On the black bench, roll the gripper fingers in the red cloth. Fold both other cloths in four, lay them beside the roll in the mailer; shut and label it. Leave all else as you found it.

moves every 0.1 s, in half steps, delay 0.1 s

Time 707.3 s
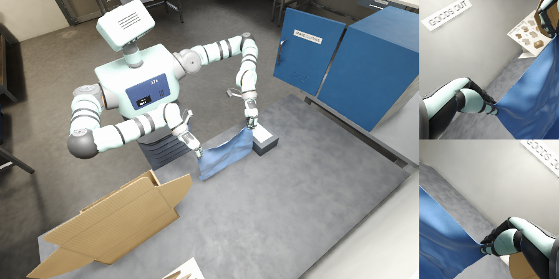C552 R478674362519598491557481420000t512535605i518543606m503541605e397620343 L532674396493596473468523592000t511467606i517458605m503459606e537639502

R513514477 L512514476
R510516477 L510516477500498497500
R511518479500502500500 L510516477
R510520480 L511518479500498497500
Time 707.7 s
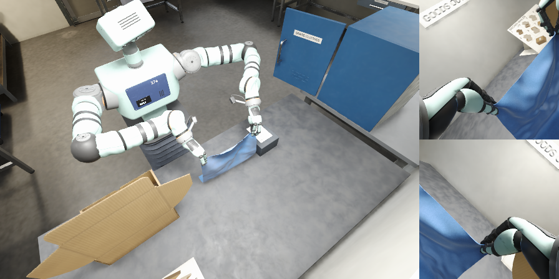C552 R482678357519598491556481420000t512535605i518543606m503541605e397625343 L535679390495597475468523592000t511467606i517458605m503459606e538646496

R510520480 L510520480500500497500
R510520480498500501500 L510520480500500497500
R510520480 L510520480
R510520480 L510522480500500497500
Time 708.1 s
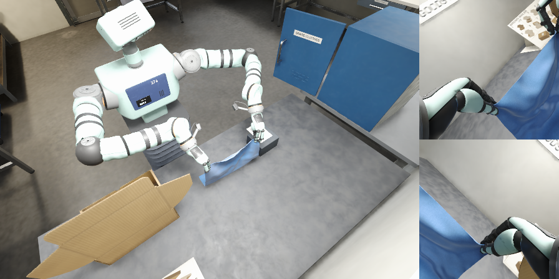C552 R485683353518598490556482419000t512535605i518543606m503541605e398628342 L538683386496597475468522592000t511467606i517458605m503459606e539650492

R510522480 L510520480502500496500
R511520479500502500500 L510518480
R511520479 L510520480500498497500
R510520480 L511520479500498497500
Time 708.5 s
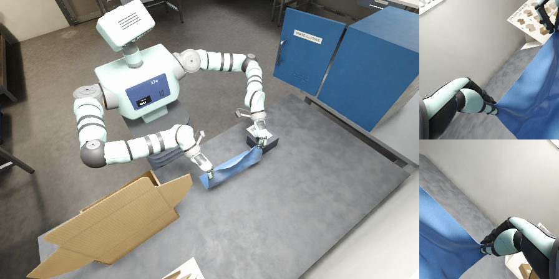C552 R488689347517598490556482419000t512535605i518543606m503541605e400633343 L541689380498597476468522592000t511467606i517458605m503459606e539656486

R509518478 L511518479
R511520479498500501500 L509518478500500497500
R511520479 L509518478
R510518480 L510518480502498499500
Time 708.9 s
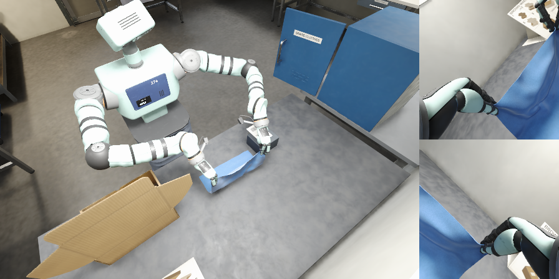C552 R491694342516598490556482419000t512535605i518543606m503541605e402637344 L544694375499597477468522592000t511467606i517458605m503459606e538660480

R508516484 L509516483
R506512485500502500500 L506512485500500497500
R505510486 L503508488502500496500
R503506490 L503506490
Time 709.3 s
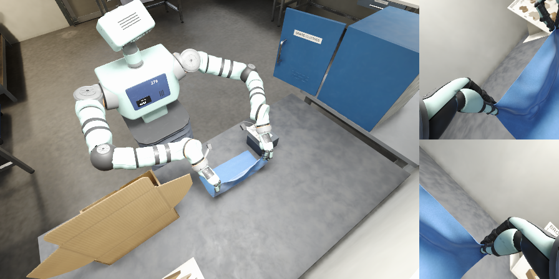C552 R494698338516598490555483418000t512535605i518543606m503541605e403640345 L547698371500598478468521592000t511467606i517458605m503459606e537663476

R502502496500500500500 L501504494
R499500498 L499500498
hold
hold
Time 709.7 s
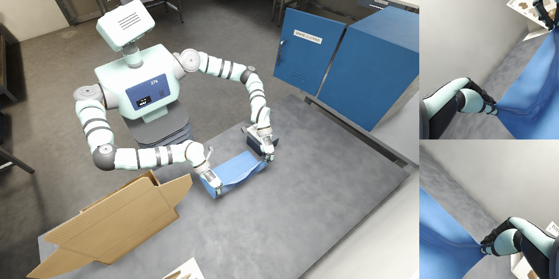C552 R494699337516598490555483418000t512535605i518543606m503541605e403640345 L547700370501598479468520593000t511467606i517458605m503459606e537663475

hold
R495498504 L497498502500498497500
R495500506497500500500 L496500505500496497500
R492504509 L493502508500496497500
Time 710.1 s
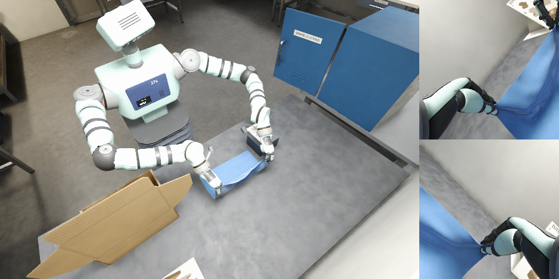C552 R494699337516598489555482418000t512535605i518543606m503541605e403641345 L547700371502598479467521592000t511467606i517458605m503459606e537664476

R491506512 L492504509500496497500
R488508514499500498500 L493508510500498497500
R486510518 L493510513500498497500
R486512518 L491510517500496497500
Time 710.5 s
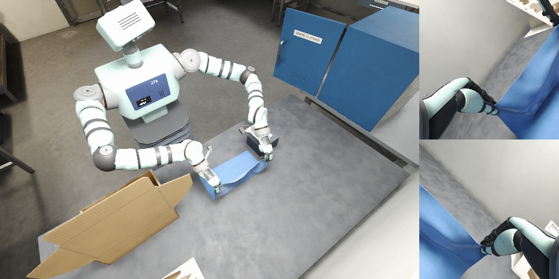C552 R493702340516598488555481419000t512535605i518543606m503541605e403642345 L546702373504598479466521592000t511467606i517458605m503459606e536665478

R485512519499500498500e500504500 L491510517500496497500
R485512519 L489512519500496497500
R486512521497500500500 L489512519
R486512521 L489512519500498497500
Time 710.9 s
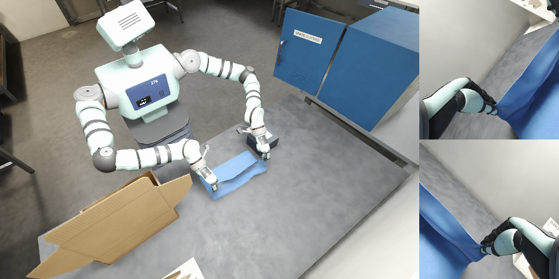C552 R490705344517598487555480419000t512535605i518543606m503541605e402644345 L545705376507598479463522590000t511467606i517458605m503459606e536667481

R485512519 L489512519500496497500
R485512519 L489510519500496497500
R485510519499500498500 L487510520500496497500
R486510521 L487512520
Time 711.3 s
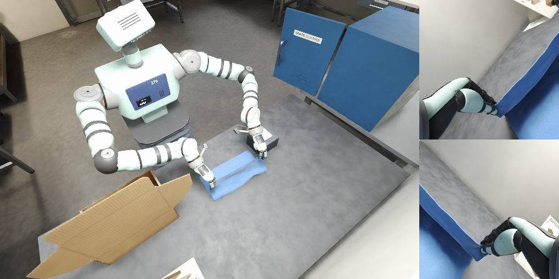C552 R487708348517598486555479419000t512535605i518543606m503541605e402646345 L543709380509597480461522589000t511467606i517458605m503459606e534669485

R487512520 L487512520502498499500
R486512518497500500500 L487510520500496497500
R486512518 L487512520500496497500
R486514518e505508504 L488512517500496497500
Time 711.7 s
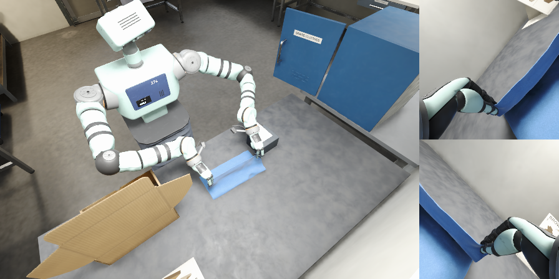C552 R485711353518597484555477419000t512535605i518543606m503541605e401649345 L541712385511597480459523588000t511467606i517458605m503459606e533671489

R486514518499500498500 L488512517
R486512518 L489514519500496497500
R486514518 L491512517
R488514517497500500500 L489512516502498499500
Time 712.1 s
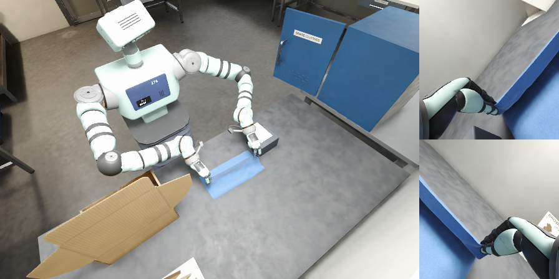C552 R482715356518597484554476420000t512535605i518543606m503541605e402652346 L539716389514597481457523587000t511467606i517458605m503459606e531674492

R488512517 L489512516500496497500
R490510513 L490510513500496497500
R492506509 L493508510500496497500
R493504508499502498500 L493506508500496497500
